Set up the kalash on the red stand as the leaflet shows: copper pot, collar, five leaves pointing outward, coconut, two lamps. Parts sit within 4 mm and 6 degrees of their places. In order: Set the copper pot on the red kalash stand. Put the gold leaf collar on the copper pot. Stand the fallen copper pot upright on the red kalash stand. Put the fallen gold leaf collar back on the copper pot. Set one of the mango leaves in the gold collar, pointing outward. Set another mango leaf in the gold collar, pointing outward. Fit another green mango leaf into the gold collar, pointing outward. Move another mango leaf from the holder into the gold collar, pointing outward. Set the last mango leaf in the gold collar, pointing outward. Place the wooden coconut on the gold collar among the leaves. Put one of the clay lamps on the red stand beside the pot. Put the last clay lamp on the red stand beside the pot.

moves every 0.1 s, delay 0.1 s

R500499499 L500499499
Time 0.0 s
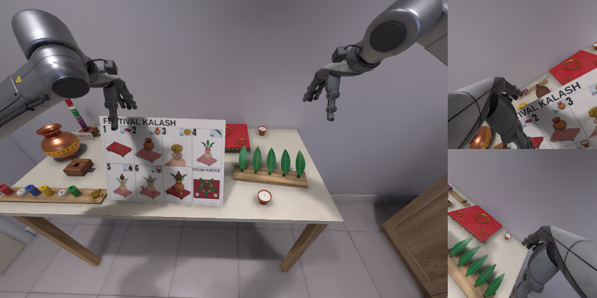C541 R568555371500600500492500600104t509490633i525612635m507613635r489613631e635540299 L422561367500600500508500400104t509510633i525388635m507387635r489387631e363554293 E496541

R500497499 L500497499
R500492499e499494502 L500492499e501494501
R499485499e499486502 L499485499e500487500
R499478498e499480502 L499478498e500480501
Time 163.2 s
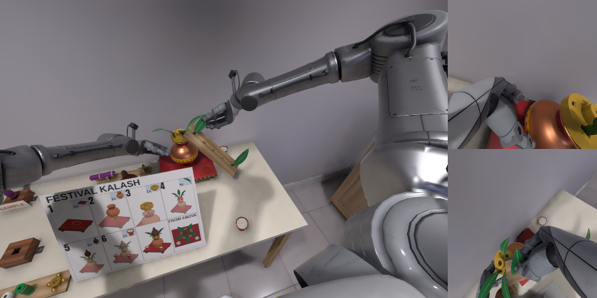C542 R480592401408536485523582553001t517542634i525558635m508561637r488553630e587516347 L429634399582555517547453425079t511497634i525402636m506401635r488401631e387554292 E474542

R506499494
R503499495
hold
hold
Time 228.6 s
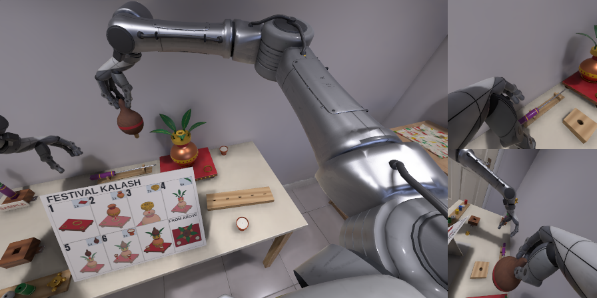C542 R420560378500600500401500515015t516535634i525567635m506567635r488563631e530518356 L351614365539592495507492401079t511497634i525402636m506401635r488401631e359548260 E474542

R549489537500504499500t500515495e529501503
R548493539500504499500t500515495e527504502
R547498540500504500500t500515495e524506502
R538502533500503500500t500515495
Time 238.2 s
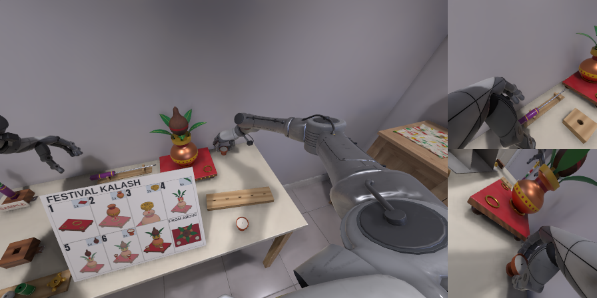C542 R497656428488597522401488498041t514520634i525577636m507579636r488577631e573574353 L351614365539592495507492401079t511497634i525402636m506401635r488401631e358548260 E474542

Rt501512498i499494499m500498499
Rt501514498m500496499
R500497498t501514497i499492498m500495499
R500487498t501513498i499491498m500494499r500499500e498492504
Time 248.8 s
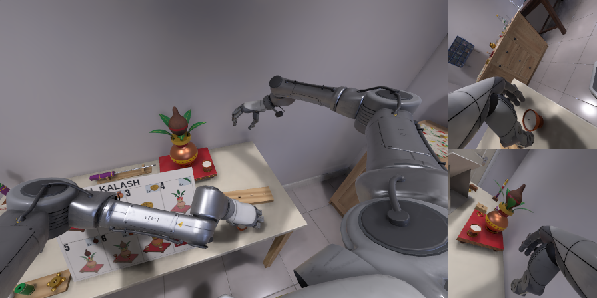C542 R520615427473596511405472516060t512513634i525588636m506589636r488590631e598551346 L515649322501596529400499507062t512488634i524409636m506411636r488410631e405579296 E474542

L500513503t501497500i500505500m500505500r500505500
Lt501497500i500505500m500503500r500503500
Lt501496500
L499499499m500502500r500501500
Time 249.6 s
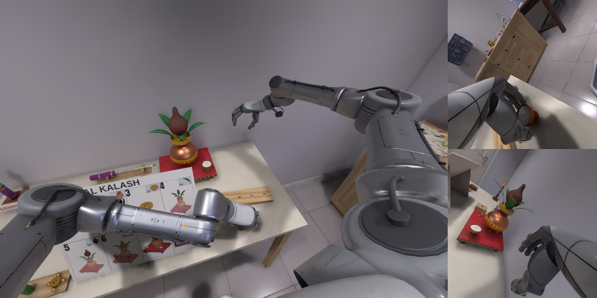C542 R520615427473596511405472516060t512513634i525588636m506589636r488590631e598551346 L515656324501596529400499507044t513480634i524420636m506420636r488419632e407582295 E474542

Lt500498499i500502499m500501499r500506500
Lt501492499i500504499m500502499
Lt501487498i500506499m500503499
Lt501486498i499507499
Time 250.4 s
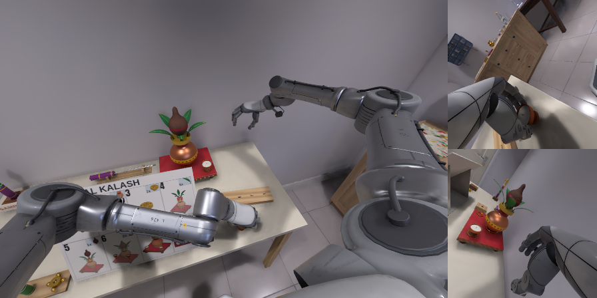C542 R520615427473596511405472516060t512513634i525588636m506589636r488590631e598551346 L515654324501596529400499507039t514478634i525422636m506422636r489428631e407581296 E474542

L499457499t501486498m500505499
L496454508t501486497
L492454518t501486497
L487456528t501486498
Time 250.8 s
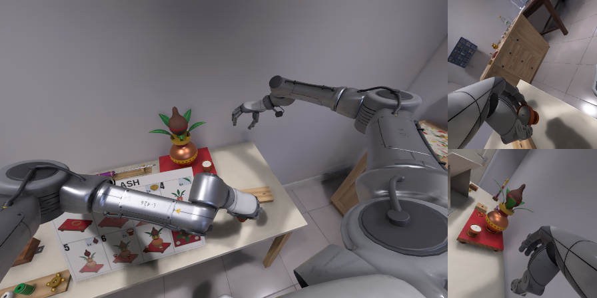C542 R520615427473596511405472516060t512513634i525588636m506589636r488590631e598551346 L514636326501596529400499507039t514478634i525423636m506422635r489429631e405565300 E474542

L483457536500501500500t501486498
L479457541t501486498
L476459541500501500500t501486498
L467467539t501486498e496461494
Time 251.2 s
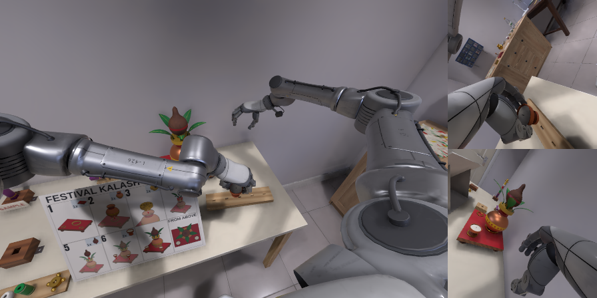C542 R520615427473596511405472516060t512513634i525588636m506589636r488590631e598551346 L507618341502596529400499508039t514478634i525423636m506422635r489429631e403540301 E474542

L458477536500501500500t501486497
L450493529t501486497
L445506522500501501500t501486497
L442516515500502501500t501486498
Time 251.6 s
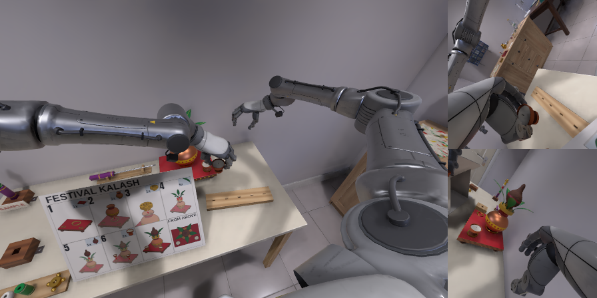C542 R520615427473596511405472516060t512513634i525588636m506589636r488590631e598551346 L490608357503596529400500509039t514478634i525423636m506422635r489429631e396531297 E474542

L443521510t501486498e474528487
L444524508500501501500t501486498e477527486
L444525508500501501500t501486497e480526486
L443525508t501486497e482528486
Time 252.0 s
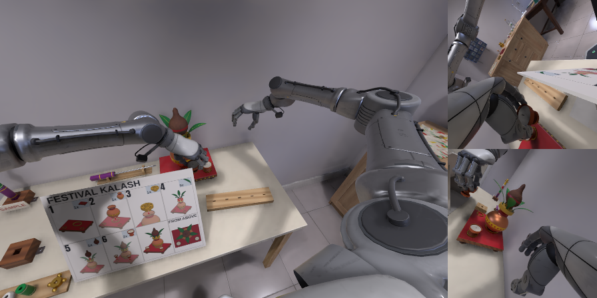C542 R520615427473596511405472516060t512513634i525588636m506589636r488590631e598551346 L465617363503596529401499512039t514478634i525423636m506422635r489429631e384543290 E474542

L443524509500501500500t501486497e486526487
L448524509t501486498
L454522511500501501500t501486498
L471520513t501486498
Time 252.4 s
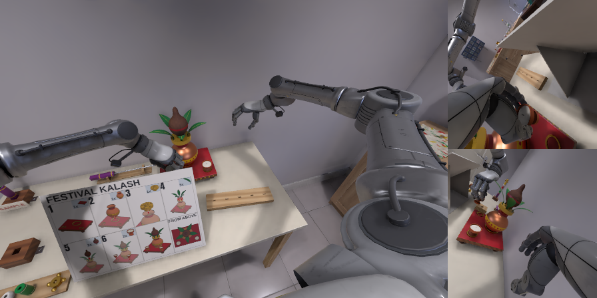C542 R520615427473596511405472516060t512513634i525588636m506589636r488590631e598551346 L442628367504596529401500513039t514478634i525423636m506422635r489429631e377554284 E474542

L488513517t501486497
L498507512500500501500t501486497
Lt501486497
Lt501486498
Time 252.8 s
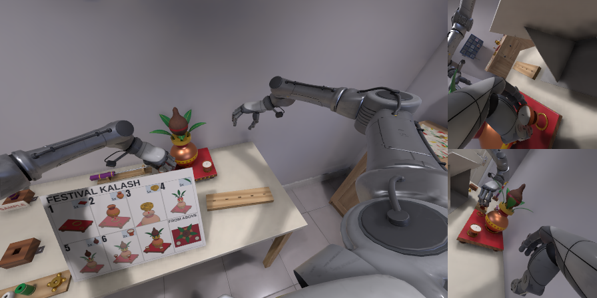C542 R521615427473596511405472516060t512513634i525588636m506589636r488590631e598551345 L434635373504596528401500514039t514478634i525423636m506422635r489429631e381561286 E474542

Lt501486498
L500499498t501486498
Lt501486497
Lt501486497
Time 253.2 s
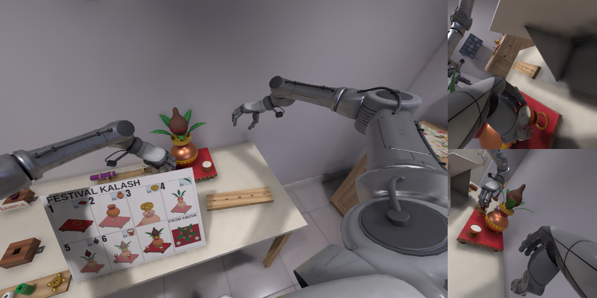C542 R520615427473596511405472516060t512513634i525588636m506589636r488590631e598551346 L433635373503596529401499514039t514478634i525423636m506422635r489429631e381560286 E474542

L501499498t501486497
L501499498t501486498
Lt501486498
Lt501486498
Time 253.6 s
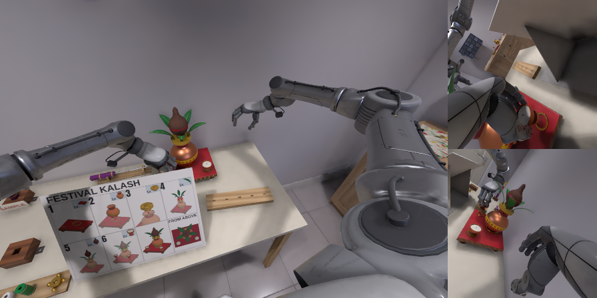C542 R520615427473596511405472516060t512513634i525588636m506589636r488590631e598551346 L434635373503596529401499514039t514478634i525423636m506422635r489429631e381560286 E474542

Lt501486497
L500501499t501486497
L500507501t501486497
L500511502499500500500t501486498
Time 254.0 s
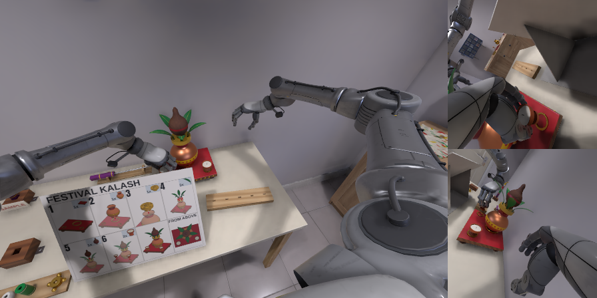C542 R520615427473596511405472516060t512513634i525588636m506589636r488590631e598551346 L434636373503596529401499514039t514478634i525423636m506422635r489429631e381561286 E474542

L500513502t501486498e512508508
L500513502t501486498
L500513501t501486497
L501510499t501486497
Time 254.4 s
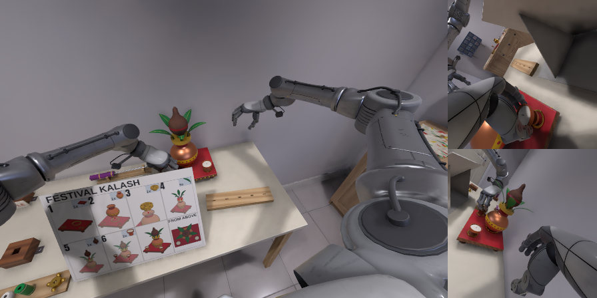C542 R520615427473596511405472516060t512513634i525588636m506589636r488590631e598551345 L434642375504596527401500514039t514478634i525423636m506422635r489429631e384564288 E474542

L500504499t501486497
Lt501486498
Lt501486498
Lt501486498
Lt501486497
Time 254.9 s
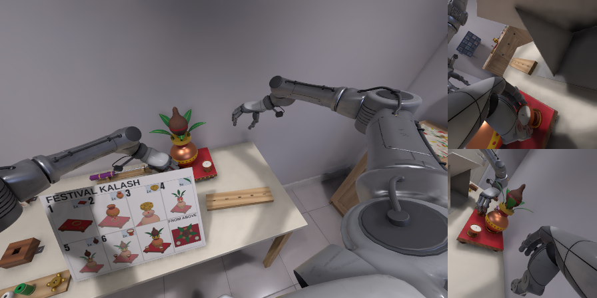C542 R520615427473596511405472516060t512513634i525588636m506589636r488590631e598551346 L434644375503596528401499514039t514478634i525423636m506422635r489429631e386566288 E474542

Lt501486497
L499498498t501486497
Lt501486498
Lt501486498
Lt501486498
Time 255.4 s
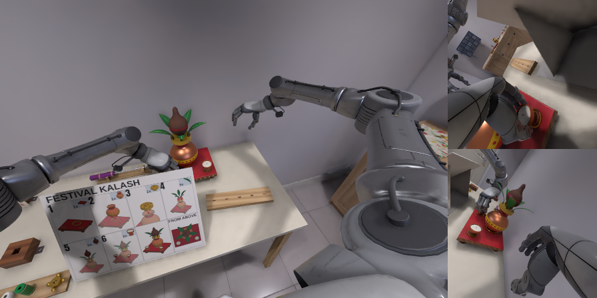C542 R520615427473596511405472516060t512513634i525588636m506589636r488590631e598551346 L434644375503596528401499514039t514478634i525423636m506422635r489429631e385566288 E474542

Lt501486497
Lt501489498i499507499m500504499
L499500499t500496500i500503500m500502500
L499501499499500501500t500501500i500499500m500499500
L500501498r500499500
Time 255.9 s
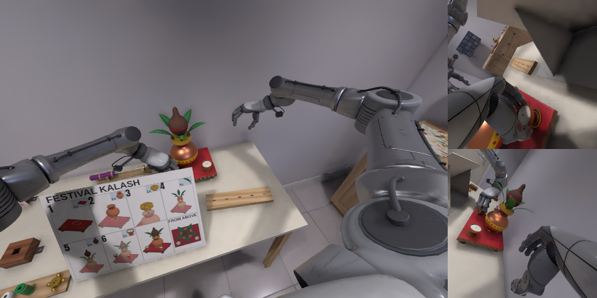C542 R520615427473596511405472516060t512513634i525588636m506589636r488590631e598551346 L434644375503596528401499514040t514479634i525423636m506422636r489429631e386566288 E474542

Li500499500m500499500r500498500
Lt500501500i500499500m500499500
Lt500502500i500497500m500497500r500497500
Lt500501500m500498500r500496500
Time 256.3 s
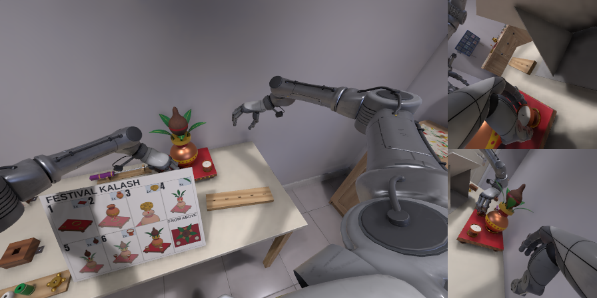C542 R520615427473596511405472516060t512513634i525588636m506589636r488590631e598551346 L434644375503596527401499514043t513480634i525421636m506421636r489427631e386566289 E474542

Lt500502500i500497500m500497500r500495500
Lt499504500i500494500m500495500r500490500
Lt499506500i500493500m500493500r500487500
hold
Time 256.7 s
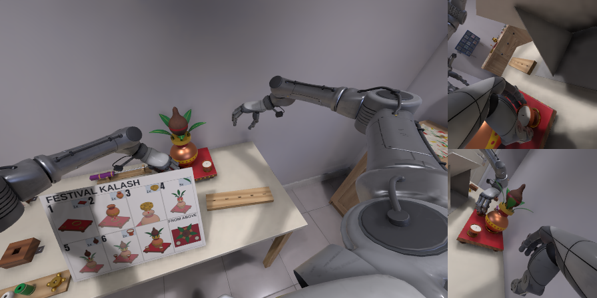C542 R520615427473596511405472516060t512513634i525588636m506589636r488590631e598551346 L434644375502596527401499514050t513483634i525417636m507417636r488421632e386566289 E474542

hold
hold
hold
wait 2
L499488495
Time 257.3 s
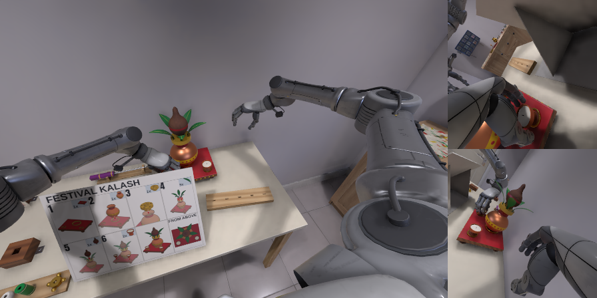C542 R520615427473596511405472516060t512513634i525588636m506589636r488590631e598551346 L434644375503596527401499514060t512487634i525412636m507411636r488411631e386566289 E474542

L499475492501500499500
L496465489e485479493
L490463486i500499500m500499500r500499500e484476492
L473467486t499504500i500496500m500496500r500496500
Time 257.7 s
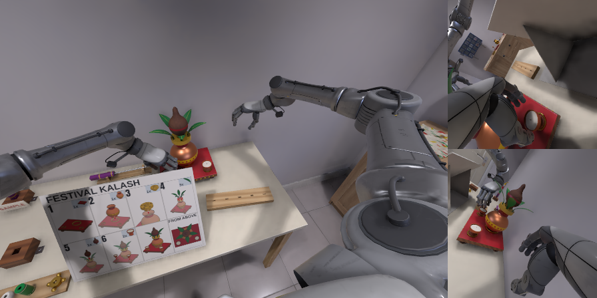C542 R520615427473596511405472516060t512513634i525588636m506589636r488590631e598551346 L433634372503596528401499514060t512487634i525412636m507411636r488411631e381560286 E474542

L456476486t499507500i500492500m500492500r500492500
L448480486t498510500i500490500m500490500r500490500e480492481
L447482486t498511500i500489500m500489500r500489500e483492483
L449482486t499508499e486492485
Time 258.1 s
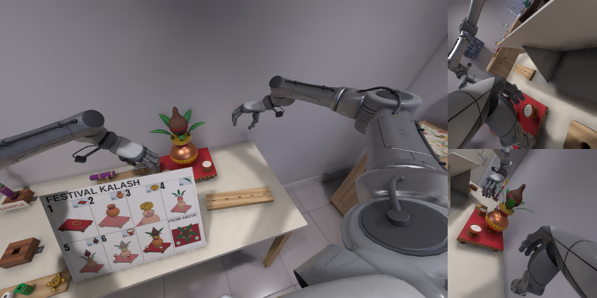C542 R520615427473596511405472516060t512513634i525588636m506589636r488590631e599551346 L415623366503596528401499514077t511496634i525402636m507402636r488402632e371553278 E474542

L452483487
L462486490
L473491492
L486495496
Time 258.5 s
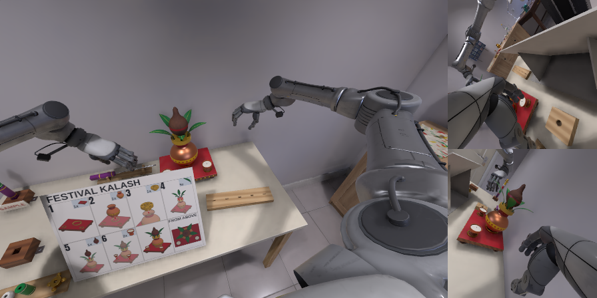C542 R521615427473596511405472516060t512513634i525588636m506589636r488590631e599551346 L397617362504596528401500514089t510502633i525397636m507397636r488396632e365550270 E474542

L496498498
hold
hold
hold
